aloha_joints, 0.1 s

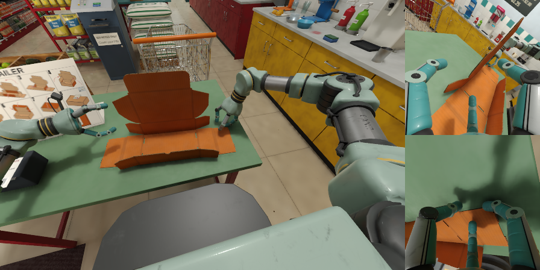R joints 86 45 -101 81 -96 75 -16, 562 -234 23, 2 33 -94, -89 -42 -17, 44, tips 0 -30 147, 26 15 146, -26 15 146. L joints 46 48 -37 75 -67 72 -122, 600 231 158, 33 -93 -17, -37 -29 88, 104, tips 0 60 147, 52 -30 147, -52 -30 147. Torso joints 318. Base. Camera 98 -17 548, 62 -16 -77, -25 -97 0
[0.801, 0.840, -0.646, 1.304, -1.169, 1.259, -2.138, 0.73, 0.000, 0.060, 0.147, 0.052, -0.030, 0.147, -0.052, -0.030, 0.147, 1.493, 0.777, -1.756, 1.412, -1.668, 1.309, -0.288, 0.31, 0.000, -0.030, 0.147, 0.026, 0.015, 0.146, -0.026, 0.015, 0.146, 0.318, 0.000, 0.000, 0.000]

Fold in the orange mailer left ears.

[0.808, 0.845, -0.647, 1.277, -1.167, 1.287, -2.162, 0.73, 0.000, 0.060, 0.146, 0.052, -0.030, 0.146, -0.051, -0.030, 0.147, 1.477, 0.777, -1.755, 1.399, -1.661, 1.300, -0.302, 0.43, 0.000, -0.030, 0.147, 0.049, 0.023, 0.149, -0.026, 0.015, 0.146, 0.317, 0.000, 0.000, 0.000]
